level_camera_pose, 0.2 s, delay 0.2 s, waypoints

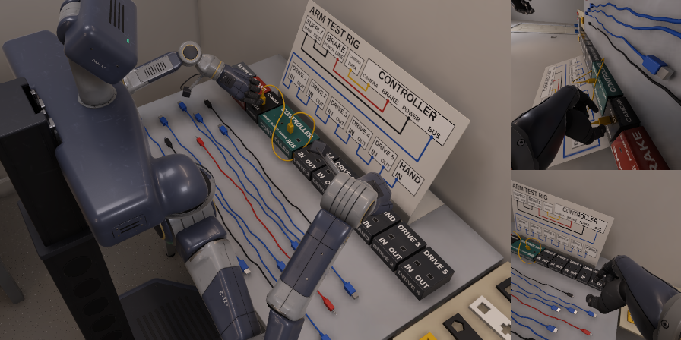R 191 814 648, -20 92 33, 83 -2 55, 15, tips 15 26 125, 15 68 126, 6 44 74, -10 40 66, -22 39 59. L 6 1038 1224, 66 65 37, -54 7 84, 16, tips 15 -25 124, 15 -69 125, 7 -44 71, -10 -41 63, -22 -41 57. Base. Camera 1117, 0 74 67, 100 0 0
R548704412480592533583498555015t500500500i500500500m500500500r500500500l500500500 L502759556566565537446507584016t500500500i500500500m500500500r500500500l500500500 B500500500

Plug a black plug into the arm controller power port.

R535709434477589539582496557016t500499499r500501499 L494739554553576538433510574015t500501500m500499501r500500502l500501501
